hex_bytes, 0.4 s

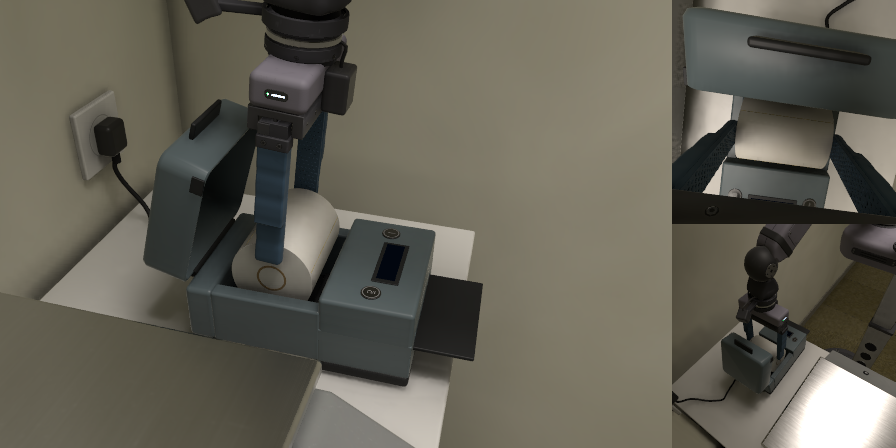R -39 340 534, -9 100 2, 25 0 97, 104. Camera 467, 1 55 84, 100 -2 0

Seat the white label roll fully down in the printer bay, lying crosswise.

7D87FB97B800800800405
